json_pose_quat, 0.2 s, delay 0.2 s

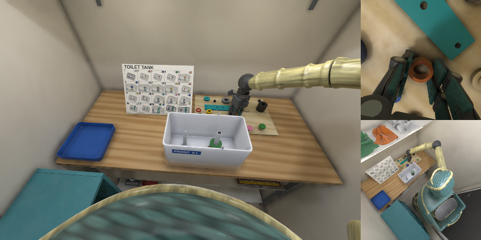R 828 -143 31, 0 -1 -100, 63 -77 0, 34. Base. Camera 126 20 704, 63 17 -75, 26 -97 0
{"arm": {"position": [0.828, -0.143, 0.031], "rotation": [0.003, 0.942, 0.336, -0.001], "gripper": 0.034}, "base": [0.000, 0.000, 0.000]}

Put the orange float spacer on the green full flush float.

{"arm": {"position": [0.821, -0.140, 0.101], "rotation": [0.003, 0.942, 0.336, 0.000], "gripper": 0.025}}
